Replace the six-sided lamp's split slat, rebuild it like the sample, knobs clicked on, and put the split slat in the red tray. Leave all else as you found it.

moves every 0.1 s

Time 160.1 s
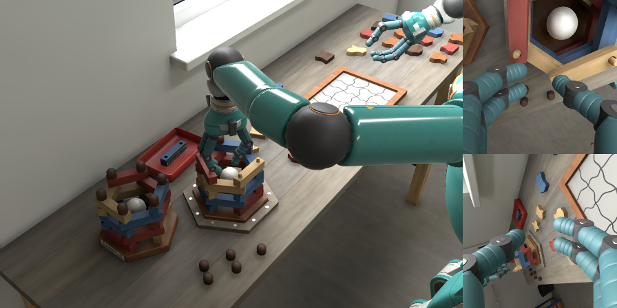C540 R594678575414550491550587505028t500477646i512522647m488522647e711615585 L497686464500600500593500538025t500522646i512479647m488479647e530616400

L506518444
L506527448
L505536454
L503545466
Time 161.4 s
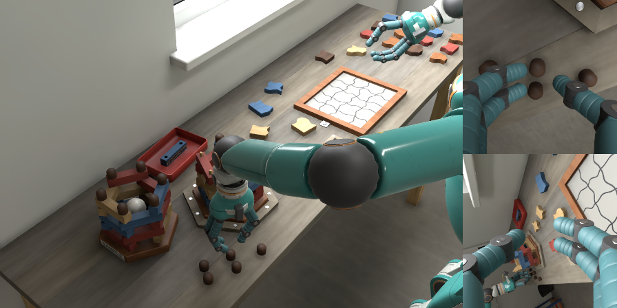C540 R594678575414550491550586505028t500477646i512522647m488522647e711615585 L500717438500600500592500538025t500522646i512479647m488479647e536620385

L500526500500501500500t500495498i500504499m500505498
L500514500t500496500i500503500m500504500
L500505500t500495500i500505500m500505500
Lm500504501
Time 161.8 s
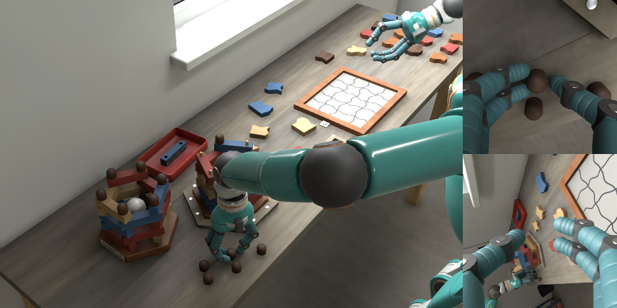C540 R594678575414550491550586505028t500477646i512522647m488522647e711615585 L500725438500600500593500537018t500518645i512482646m488483647e535623387

Lt500497500i500505500m500504500
Lt500489496i500509497m500509497
Lt500479489i500516493m500517492
L500498500t500476488i500518492m500518492
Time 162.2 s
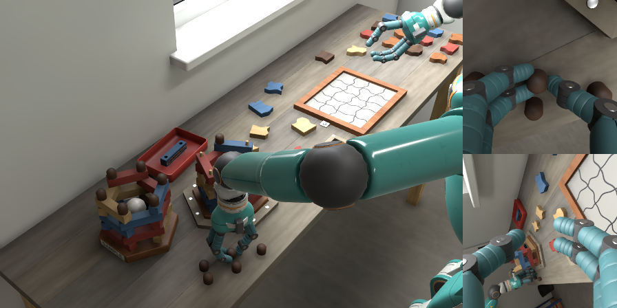C540 R594678575414550491550586505028t500477646i512522647m488522647e711615585 L500725438500600500593500537009t500513644i512486646m488488646e535623387

L500485500t500481491i500515494m500514494
L500470501t500482492m500514494
L501454505t500483492
L502444512t500484492m500513494
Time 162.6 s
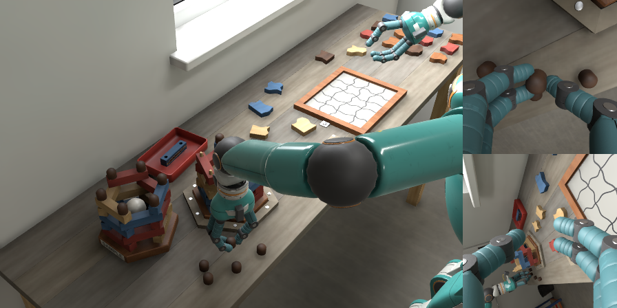C540 R594678575414550491550586505028t500477646i512522647m488522647e711615585 L500713439500600500593500537008t500512644i512486646m488488646e537618384

L504443524t500485493i500514495m500513495
L506450536m500512495
L508461548i500513495
L510471555t500486494e483500536
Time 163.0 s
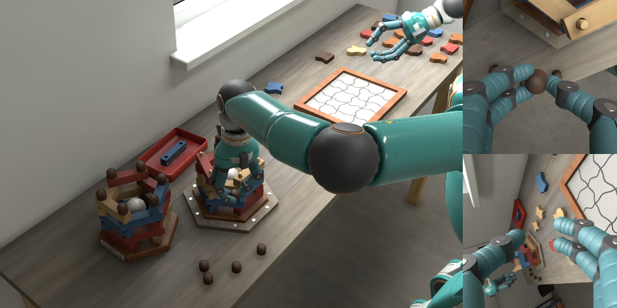C540 R594678575414550491550586505028t500477646i512522647m488522647e711615585 L502691453500600500593500537009t500513644i512486646m488488646e536615388

L511481560500499500500m500511496e482501543
L511487562t500487494i500512495e483503548
L511495563m500510496e485506552
L510499560t500488495i500511495
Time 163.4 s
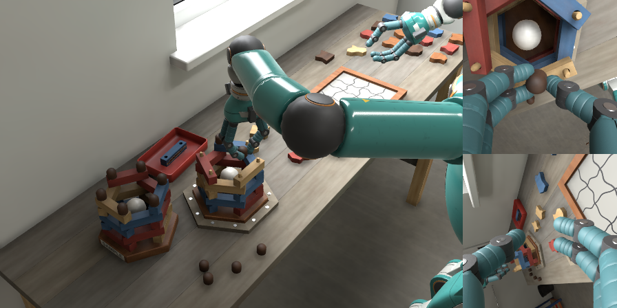C540 R594678575414550491550586505028t500477646i512522647m488522647e711615585 L507685479500600500593500538009t500513644i512486646m488487646e528616408

L509505545
L506508529i500511496
L502506514
hold
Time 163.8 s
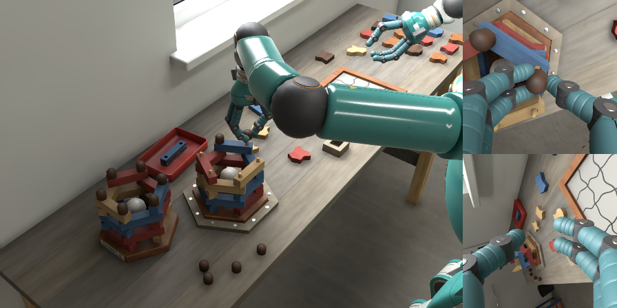C540 R594678575414550491550586505028t500477646i512522647m488522647e711615585 L509687494500600500593500538009t500513644i512486646m488488646e526619421

hold
hold
hold
L500502500
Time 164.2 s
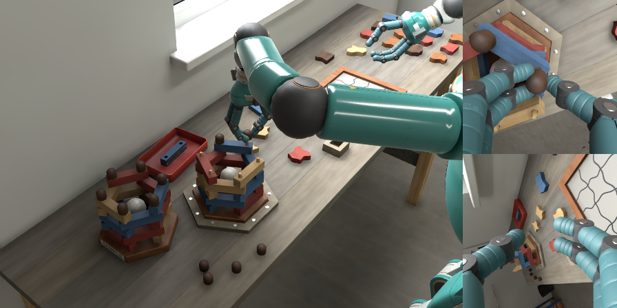C540 R594678575414550491550586505028t500477646i512522647m488522647e711615585 L509687494500600500593500538009t500513644i512486646m488488646e526619421

L500505499
L500506499m500509497
L499506499
L500505500
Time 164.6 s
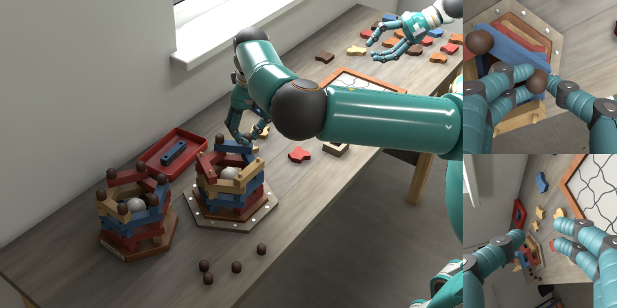C540 R594678575414550491550586505028t500477646i512522647m488522647e711615585 L509690493500600500593500538009t500513644i512486646m488487646e526620421

L500505500
L500506500t500489496
L500506500
Li500510496
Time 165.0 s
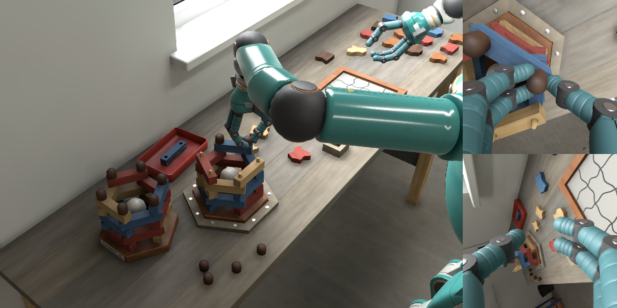C540 R594678575414550491550586505028t500477646i512522647m488522647e711615585 L509691493500600500593500538009t500513645i512487646m488488646e526621421

Lt500490495i500509496m500508497
Lt500490496i500508497m500507497
Lt500491496m500506497
Lt500493497i500506498m500505498
Lt500498499i500502499m500502499
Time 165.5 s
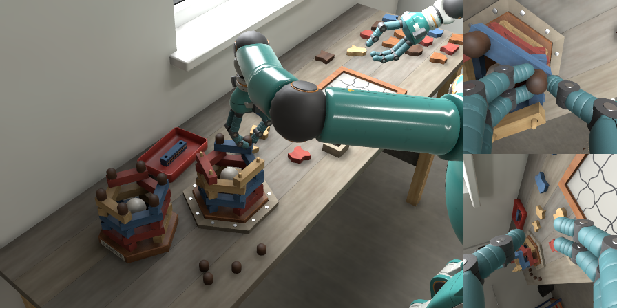C540 R594678575414550491550586505028t500477646i512522647m488522647e711615585 L509692493500600500593500538010t500514645i512486646m488487646e526621421

Lt500501500i500499500m500499500
Lt500502500i500498500m500498500
Lt500503500i500497500m500497500
Lt500504500i500496500m500496500
Lt500506500i500493500m500492500
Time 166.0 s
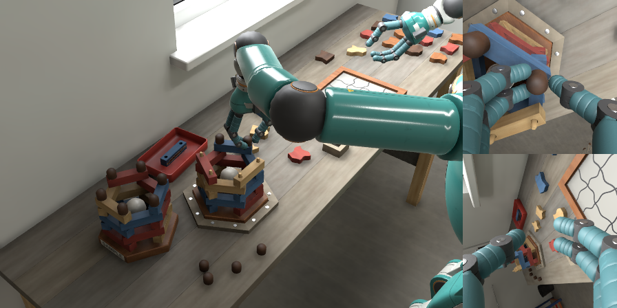C540 R594678575414550491550586505028t500477646i512522647m488522647e711615585 L509692493500600500593500538018t500518645i512483646m488483646e526621421

Li500492501m500494501
Li500493501
Li500495501
L499499500i500496501
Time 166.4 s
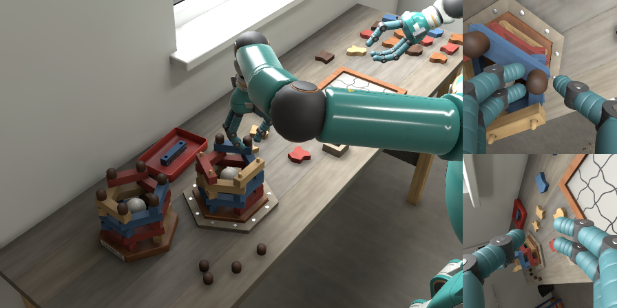C540 R594678575414550491550586505028t500477646i512522647m488522647e711615585 L509692493500600500593500538027t500522645i512477646m488478647e526621421

L500494500t500501501
L500489500t500497501i500502501m500505500
L500488501t500496500i500505500m500506500
L500491500t500495500i500509500m500506500
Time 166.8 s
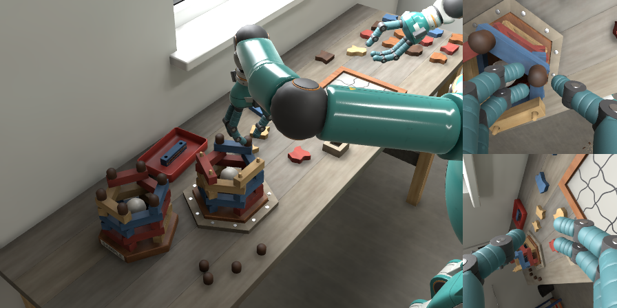C540 R594678575414550491550586505028t500477646i512522647m488522647e711615585 L509688494500600500593500538022t500519646i512478647m488483647e526620421

L500495500t500495500i500511500m500506500
Lt500495500i500506500m500505500
Lt500495500i500506500
Lt500491497i500507497m500507497
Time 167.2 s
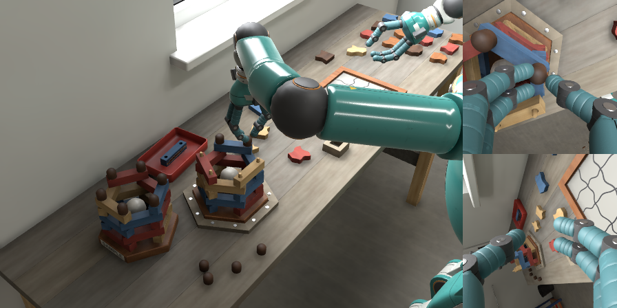C540 R594678575414550491550586505028t500477646i512522647m488522647e711615585 L509687494500600500593500538009t500513645i512487647m488488647e526619421

Lt500498500i500503500m500501500
L500501500
L500506500m500498501
L500512500i500499500
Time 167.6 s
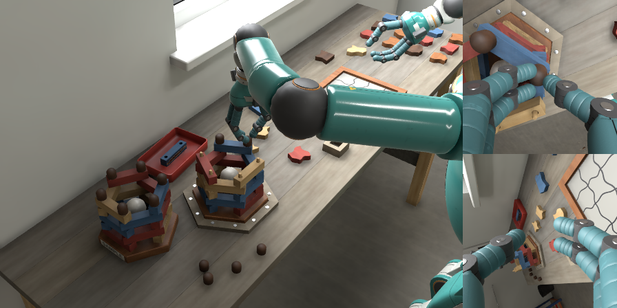C540 R594678575414550491550586505028t500477646i512522647m488522647e711615585 L509688494500600500593500538007t500512645i512488647m488488647e526619421

L501515500
L500516499
L500516499
L501512499t500504499i500496500m500496500
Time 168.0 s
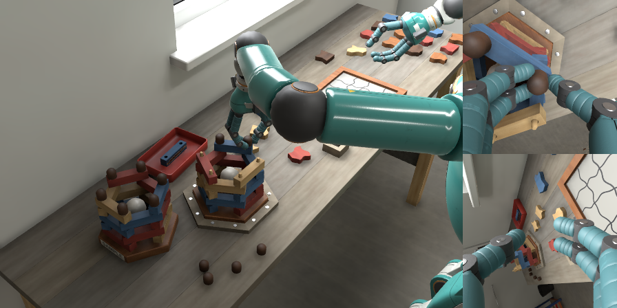C540 R594679575414550491550586505028t500477646i512522647m488522647e711615585 L509692494500600500592500538012t500515646i512487646m488487647e526621421

L501490500t500508499i500491500m500491500
L501476498t500508499i500490501m500490500
L502475487t500505500m500494500
L503487472t500501500i500498500m500499500
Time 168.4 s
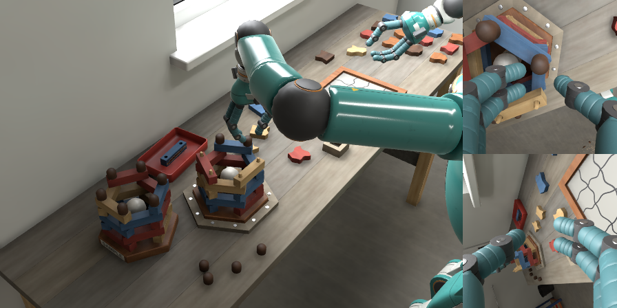C540 R594678575414550491550586505028t500477646i512522647m488522647e711615585 L510684490500600500593500538028t500523645i512478647m488478647e526618418

L505499454t500499500i500501500
L507505441e513489446
L508509436m500501500
L508513436
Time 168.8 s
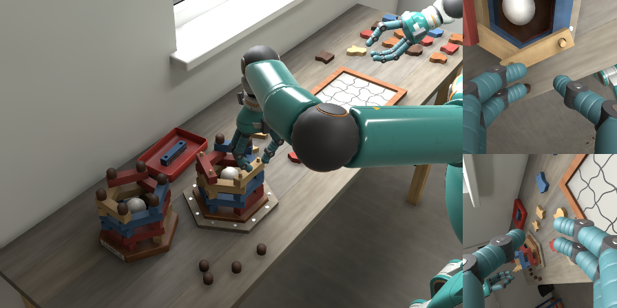C540 R594678575414550491550587505028t500477646i512522647m488522647e711615585 L513687465500600500593500538026t500522645i512479647m488479647e532614397

L507523440
L506533446
L505545458
L504552471
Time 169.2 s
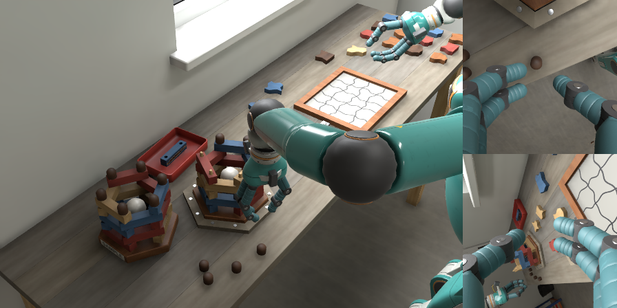C540 R594678575414550491550586505028t500477646i512522647m488522647e711615585 L516703444500600500592500538026t500522645i512479647m488479647e541613380

L502546484
L500533494
L500517499
hold
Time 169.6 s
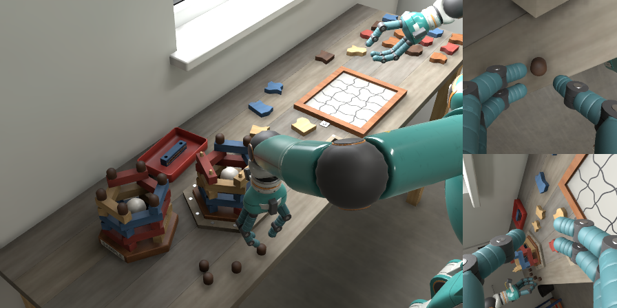C540 R594678575414550491550586505028t500477646i512522647m488522647e711615585 L516715441500600500592500538026t500522645i512479647m488479647e539617381

hold
hold
L501515500500501500500
L501529501t500498500i500502500m500502500
L501526500t500494499i500505499m500505499
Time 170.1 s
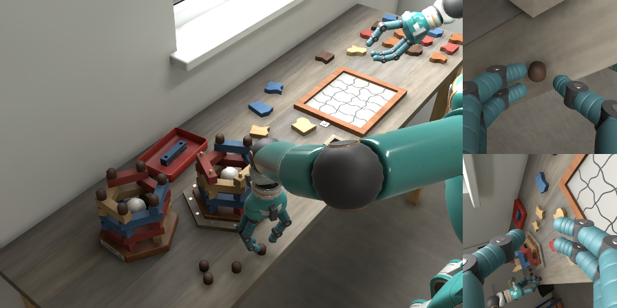C540 R594678575414550491550586505028t500477646i512522647m488522647e711615585 L516721441500600500593500537025t500522645i512480647m488480647e537620383

L500514500t500497500i500503500m500503500
L500505500t500496500i500505500m500505500
Lt500496500
Lt500498500i500501500m500502500
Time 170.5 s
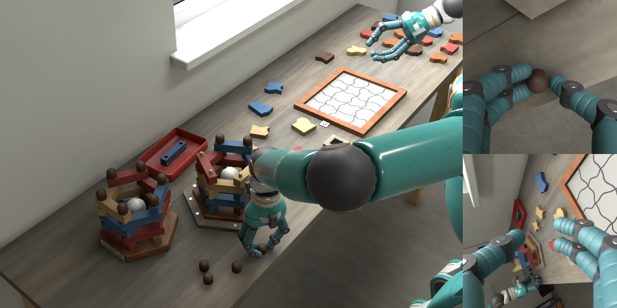C540 R594678575414550491550586505028t500477646i512522647m488522647e711615585 L516725441500600500593500537015t500517645i512484647m488485647e536622384

Lt500486494i500511496m500511496
Lt500475487i500520491m500519491
L500498500t500474485i500522490m500521490
L500486500t500477487
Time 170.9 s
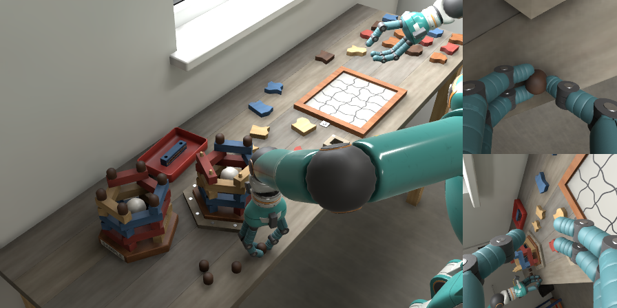C540 R594678575414550491550586505028t500477646i512522647m488522647e711615585 L516724441500600500593500537008t500512643i512486646m488487645e537621384

L500470501t500479489i500520491m500519492
L497454504
L494445508t500480490m500518492
L487445517
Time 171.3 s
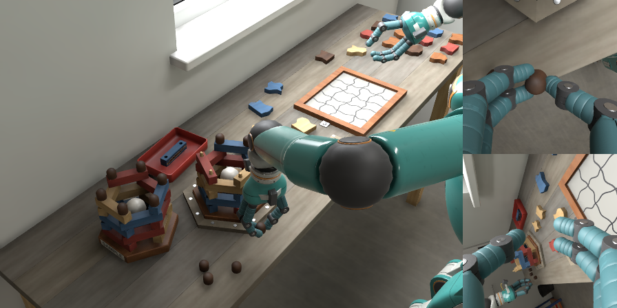C540 R594678575414550491550586505028t500477646i512522647m488522647e711615585 L515706443500600501593500537008t500512643i512486646m488488646e540615380

L479451527e491493515
L472460536t500480490i500519492m500517492e484498529
L467469542499499500500t500481491i500518492
L465481546
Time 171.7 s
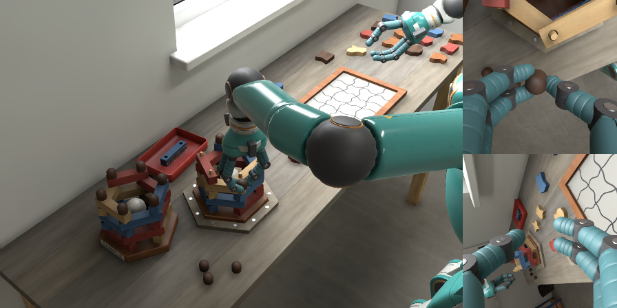C540 R594678575414550491550586505028t500477646i512522647m488522647e711615585 L504688457500600500593500538008t500512643i512487646m488488646e535614391

L462488549500500500500m500516493
L462494548t500481491
L465499546
L473505535
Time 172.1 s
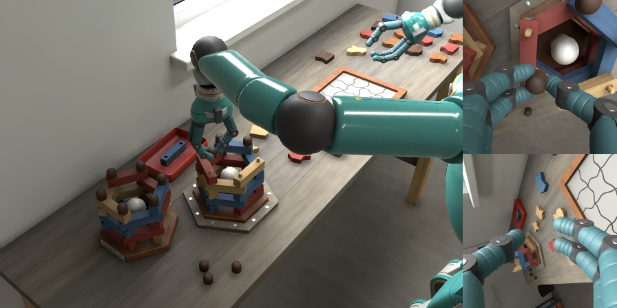C540 R594678575414550491550586505028t500477646i512522647m488522647e711615585 L488685478501600500593499537008t500512644i512487646m488488646e527620414

L482509522t500482492i500517493m500515494
L491507509t500483492
Li500516493
Lm500514494
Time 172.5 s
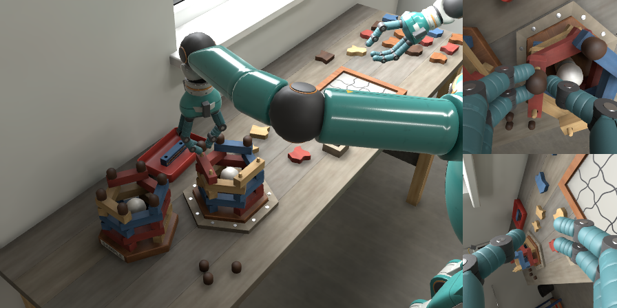C540 R594678575414550491550586505028t500477646i512522647m488522647e711615585 L483687484501600500593500537008t500513644i512487646m488488646e526622422

Lt500484493i500515494
Lt500485493i500514494m500513495
L499502500
L499504500m500512495
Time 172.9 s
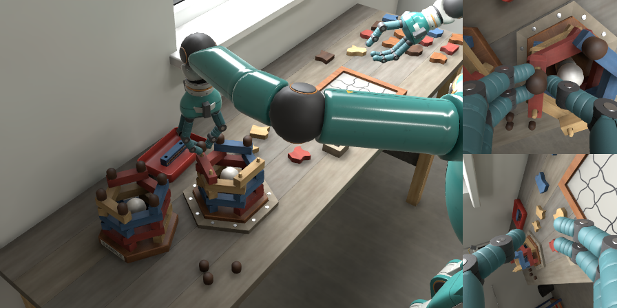C540 R594678575414550491550586505028t500477646i512522647m488522647e711615585 L483688484500600500593500537009t500513644i512487646m488488646e526622422

L500505501t500486494
L500505501e500498501
L500506500
L500505500i500513495
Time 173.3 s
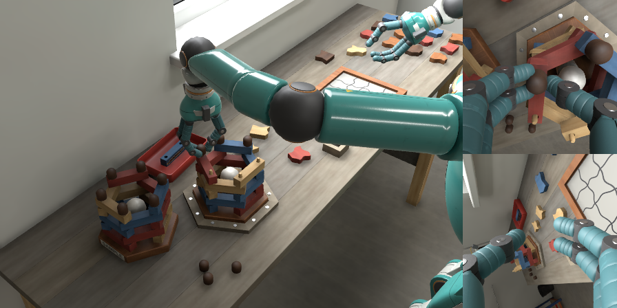C540 R594678575414550491550586505028t500477646i512522647m488522647e711615585 L483690484500600500593500537009t500513644i512487646m488488646e526622423

L500504500m500511495
L500504500t500486494
L500503500t500487494
hold
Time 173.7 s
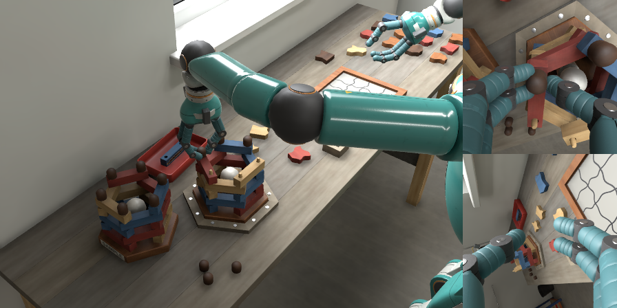C540 R594678575414550491550586505028t500477646i512522647m488522647e711615585 L483691484500600500593500538009t500513644i512487646m488488646e526623423

hold
Lt500493497i500506498m500505498
Lt500500501i500501500m500501500
Lt500501500i500499500m500499500
Lt500502500i500497500m500497500
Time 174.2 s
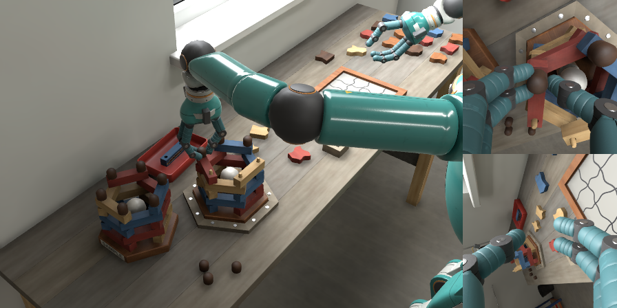C540 R594678575414550491550586505028t500477646i512522647m488522647e711615585 L483691484500600500593500538012t500515645i512486646m488487646e526623423

Lt500503499i500496500m500496500
Lt500506500i500494500m500494500
Lm500494500
hold
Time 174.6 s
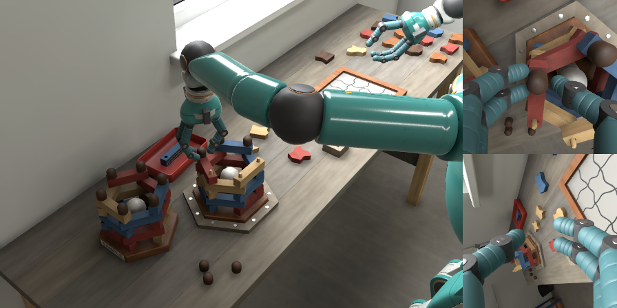C540 R594678575414550491550586505028t500477646i512522647m488522647e711615585 L483692484500600500593500537022t500520645i512480646m488481646e526623423

Lt500502500
hold
L500497500
L501491500m500500501
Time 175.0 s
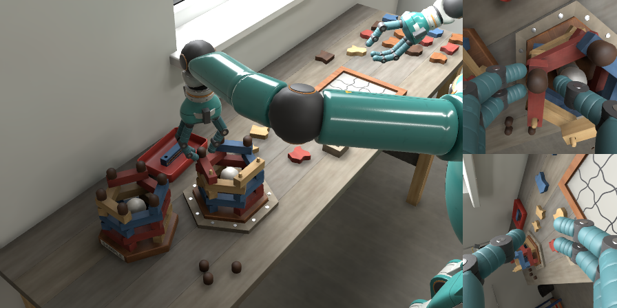C540 R594678575414550491550586505028t500477646i512522647m488522647e711615585 L483691484500600500593500537026t500522645i512479646m488479646e526623423

L501487501t500496501i500504501m500504501
L501488501i500504500
L500493500t500496500i500505500m500505500
Lt500495500i500505500m500506500
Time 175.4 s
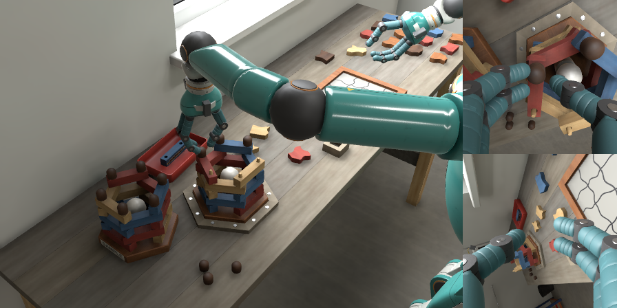C540 R594678575414550491550586505028t500477646i512522647m488522647e711615585 L483687484500600500593500537018t500518646i512483647m488483647e526621422

Lt500495500i500505500m500506500
Lt500497500i500502500m500502500
Lt500491496i500507497m500508497
Lt500498500i500502500m500502500
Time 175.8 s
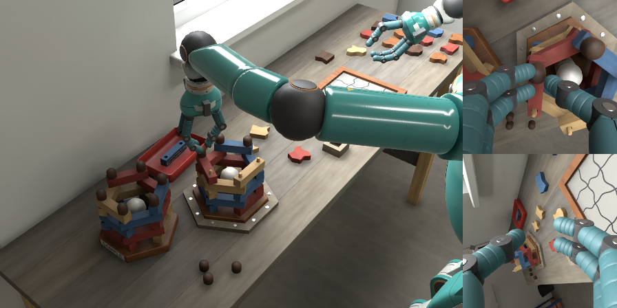C540 R594678575414550491550586505028t500477646i512522647m488522647e711615585 L483687484500600500593500537005t500511644i512489645m488490646e526621422

L500503500t500493497i500506498m500506498
L500509500t500488495i500509497m500510496
L500514500t500503501i500499501m500498501
L502519500
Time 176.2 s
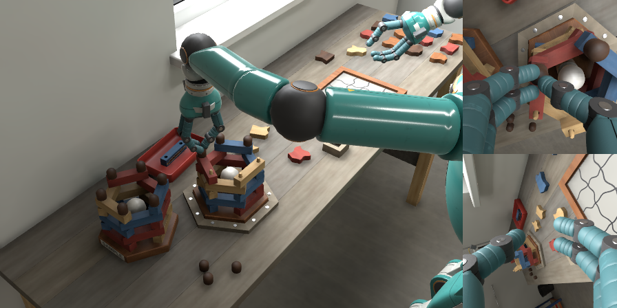C540 R594678575414550491550587505028t500477646i512522647m488522647e711615585 L483688484499600501593501538000t500508643i512492644m488492644e526622422

L502521500t500507504i500496503m500495503
Lt500505503i500495504m500494504
L503512500t500515502i500484504m500483504
L503497501t500515500i500482504m500480504
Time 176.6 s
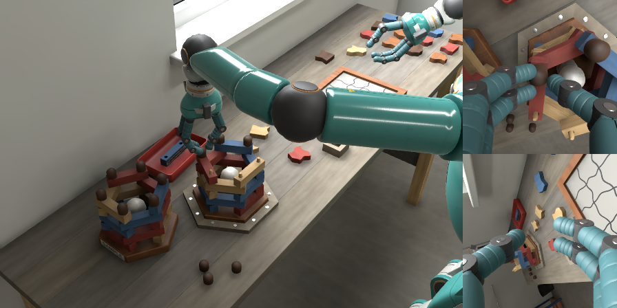C540 R594679575414551491550586505028t500477646i512522647m488522647e710615585 L483689484500600500593501538019t500520647i512484647m488484647e526622422

L509486503t500509499i500482502m500481502
L520474508t500500499i500494500m500496500
L538485513t500496499i500502499m500504499
L553496520t500497500i500506499
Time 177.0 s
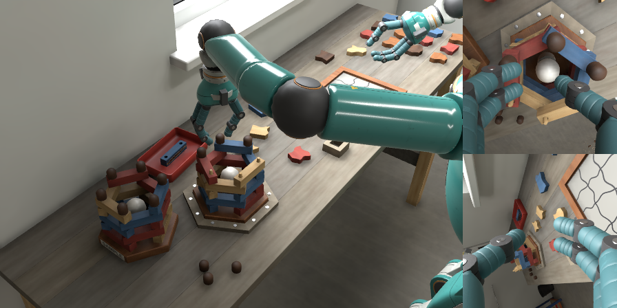C540 R594678575414550491550586505028t500477646i512522647m488522647e711615585 L495682488500600500593500537030t500523645i512475647m488476647e526619421

L552503520
L539508515e501497503
L523509508m500501500
L509505503
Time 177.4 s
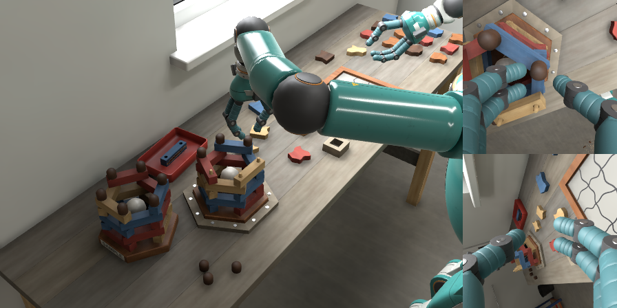C540 R594678575414550491550587505028t500477646i512522647m488522647e711614585 L510684494500600500593500537026t500522646i512479647m488479647e527617421

hold
hold
hold
L500507500
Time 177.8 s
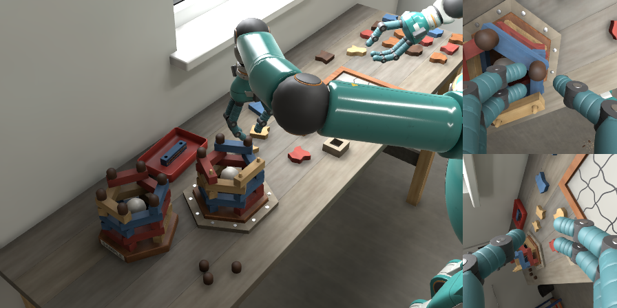C540 R594678575414550491550586505028t500477646i512522647m488522647e711615585 L509685494500600500593500537026t500522646i512479647m488479647e526618421

L500512500t500495500i500505500m500505500
L500507500t500494498i500504499m500504499
L500498500t500482493i500514495m500514495
L500496500t500495500i500505500m500505500
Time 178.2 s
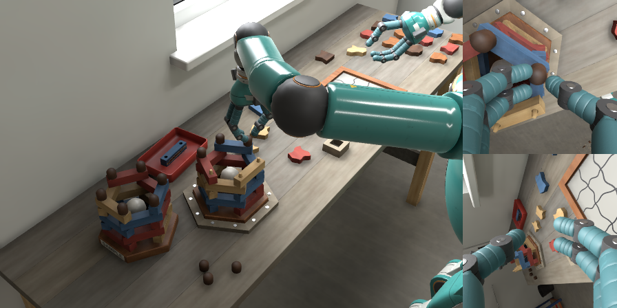C540 R594678575414550491550586505028t500477646i512522647m488522647e711615585 L509687494500600500593500538006t500511642i512487644m488488644e526619421

L500498500
Li500498502m500498502
Lt500493497i500506498m500506498
L500501500t500500501i500502500m500501500
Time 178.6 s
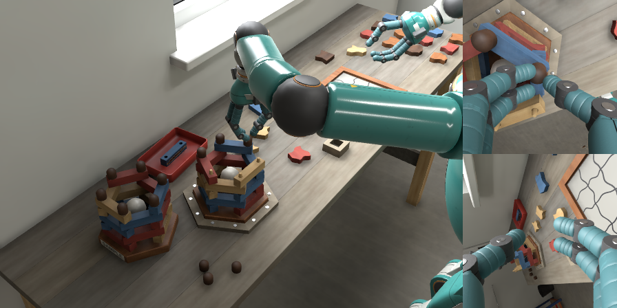C540 R594678575414550491550586505028t500477646i512522647m488522647e711615585 L509686494500600500593500537003t500510644i512489645m488490645e526618421

L500506500t500494497i500505498m500505498
L500512500t500503502i500498501m500498501
L500515500t500503501
L501519500t500503502m500497502
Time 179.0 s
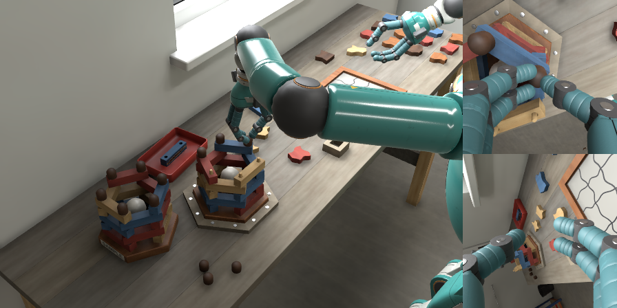C540 R594678575414550491550587505028t500477646i512522647m488522647e711615585 L510689494500600500593500537004t500508643i512488646m488487646e526619421

L500518499t500499500i500502499m500503499
hold
Li500504499
hold
L499512498
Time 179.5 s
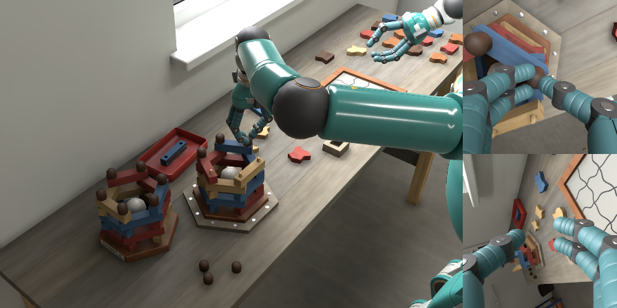C540 R595678575414550491550586505028t500477646i512522647m488522647e710615585 L510689494500600501593500538003t500507641i512487646m488486646e526620422

L499499498t500504503i500501500m500502500
L499486496t500510503i500496500m500497500
L498482487500500500500t500514503i500493500m500493500
L497485475
